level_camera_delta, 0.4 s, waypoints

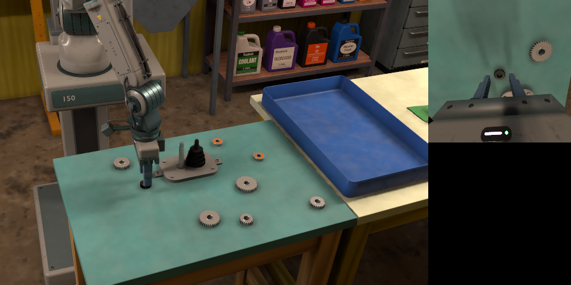R -115 839 1022, 0 100 0, -27 0 96, 42. Base. Camera 1676, 4 58 81, 100 -7 0

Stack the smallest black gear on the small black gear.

R500521500500500500500 B500500500
